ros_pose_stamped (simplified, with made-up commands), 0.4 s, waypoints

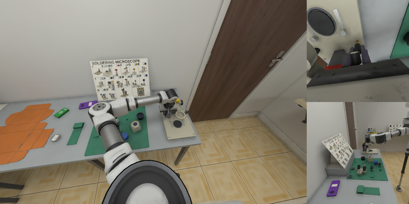R 711 -166 69, 21 0 -98, -1 100 0, 19. Base. Camera 250 -11 678, 69 -9 -72, -13 -99 0
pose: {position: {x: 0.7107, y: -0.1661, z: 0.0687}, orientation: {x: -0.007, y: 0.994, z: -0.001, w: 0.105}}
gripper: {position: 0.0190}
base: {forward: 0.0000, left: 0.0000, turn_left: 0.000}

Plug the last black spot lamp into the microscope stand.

pose: {position: {x: 0.7098, y: -0.1654, z: 0.0563}, orientation: {x: -0.007, y: 0.995, z: -0.001, w: 0.104}}
gripper: {position: 0.0000}
base: {forward: 0.0000, left: -0.0001, turn_left: 0.000}
